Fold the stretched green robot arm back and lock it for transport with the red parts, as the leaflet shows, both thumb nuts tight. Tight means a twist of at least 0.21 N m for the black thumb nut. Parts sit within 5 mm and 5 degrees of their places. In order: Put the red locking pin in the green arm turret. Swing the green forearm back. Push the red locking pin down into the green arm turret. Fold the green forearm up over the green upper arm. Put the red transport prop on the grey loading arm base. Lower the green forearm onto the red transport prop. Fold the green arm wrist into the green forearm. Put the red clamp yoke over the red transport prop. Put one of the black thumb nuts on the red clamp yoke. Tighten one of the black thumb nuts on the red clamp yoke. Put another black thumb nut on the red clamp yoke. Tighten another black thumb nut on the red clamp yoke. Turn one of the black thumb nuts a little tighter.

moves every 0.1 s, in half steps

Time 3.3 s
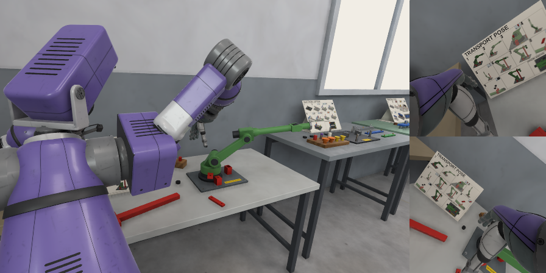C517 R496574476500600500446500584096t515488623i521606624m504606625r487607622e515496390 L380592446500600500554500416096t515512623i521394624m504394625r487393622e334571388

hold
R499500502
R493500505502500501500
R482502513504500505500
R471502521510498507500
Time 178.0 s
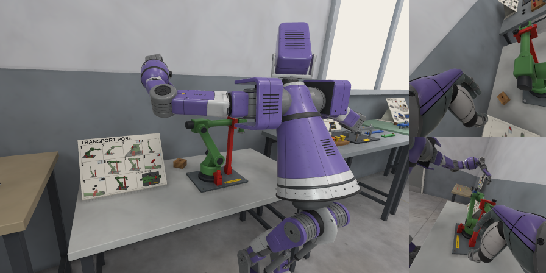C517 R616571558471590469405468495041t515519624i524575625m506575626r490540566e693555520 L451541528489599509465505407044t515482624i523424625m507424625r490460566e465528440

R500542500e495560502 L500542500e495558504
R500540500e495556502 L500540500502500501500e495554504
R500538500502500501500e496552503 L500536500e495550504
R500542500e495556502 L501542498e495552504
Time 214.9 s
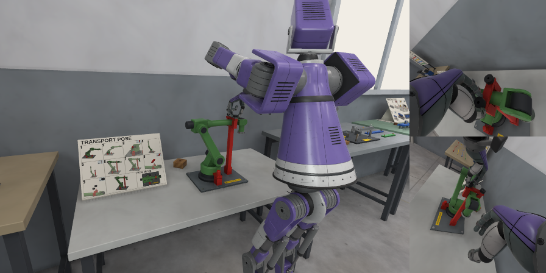C517 R596556576504600501400504498041t515519624i524575625m506575626r490540566e665542536 L546557548500600500591500458021t516470624i524434625m506435625r490459563e514482498

L501500498500612500500i499509498m500507498r500500497e427482446
L498500499500614500500i499510497m500508497r500500497
L499500497500616500500t500485495e419500430
L498500499499616497500r500499497
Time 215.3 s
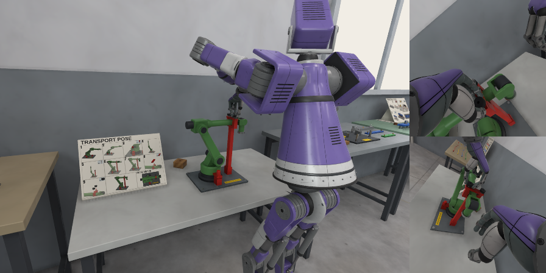C517 R596556576504600501400504498041t515519624i524575625m506575626r490540566e665542536 L546557548499600500531500405020t516470624i524435625m506435625r490459560e498480485

L500500500499610497500e439508436
L500500500501596498500e463494454
L498500499501580498500r500499497
L497498501498568499500
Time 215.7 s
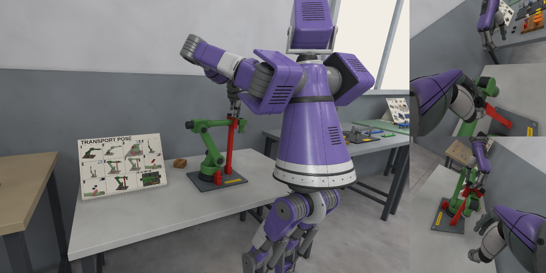C517 R596557576504600501400504498041t515519624i524575625m506575626r490540566e665542536 L546557547500600500472500404020t515470624i524435625m506435625r490458558e489480476

L499498502500564500500
L499500502501564498500e480548494
L499498502501564498500e474582498
L499498502500566500500e481592506
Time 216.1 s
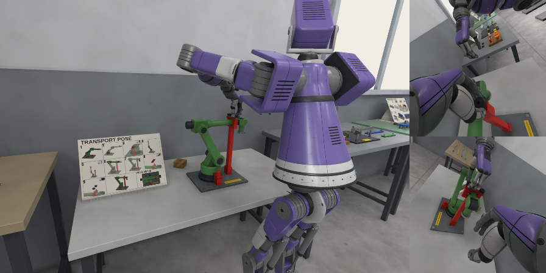C517 R596556576504600501400504498041t515519624i524575625m506575626r490540566e665542536 L546557548500600500429500430020t515471624i524436625m506436625r490457556e485488474

L499500502500578500500
L499498502500584500500
L502498501501558498500
L503498499501524498500
